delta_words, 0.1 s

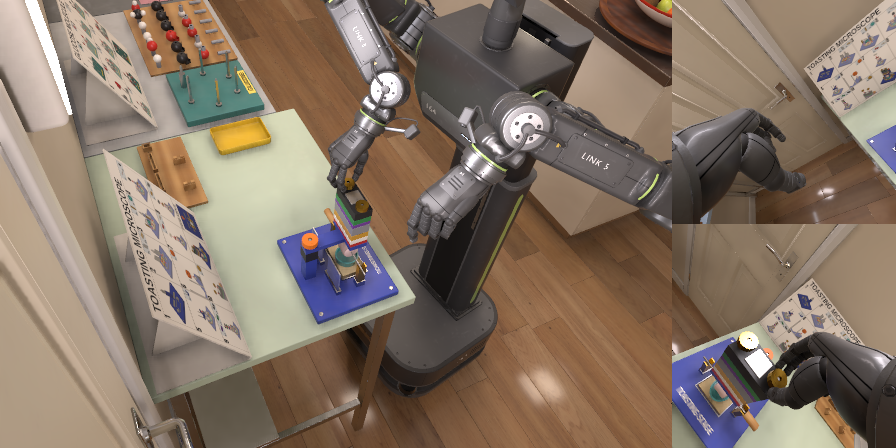R 76 797 788, 0 100 2, -76 1 -65, 24, tips 12 20 105, 20 57 105, 5 57 105, -8 34 48, -19 34 44. L 182 626 529, 0 100 0, 84 0 55, 33, tips 13 -8 105, 12 -70 105, 5 -37 62, -9 -34 56, -18 -33 50. Base. Camera 1046, 5 76 64, 100 -6 0

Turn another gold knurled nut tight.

R left 1 down 1 ccw 34 open 7t500497500i500504500m500503500r500500502l500501500 L left 1 tipaway 0 close 1t500500500i500500500m500500500r500500500l501500499 B500500500
